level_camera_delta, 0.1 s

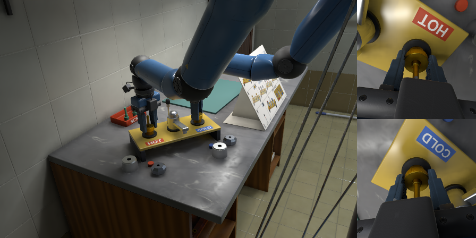R 45 507 1036, 0 100 0, -34 0 -94, 39. L -135 506 956, 0 100 0, -74 0 -68, 38. Base. Camera 601, -2 45 89, 100 5 0

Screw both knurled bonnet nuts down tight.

R500500500500503500490 L499499501500503501515 B500500500
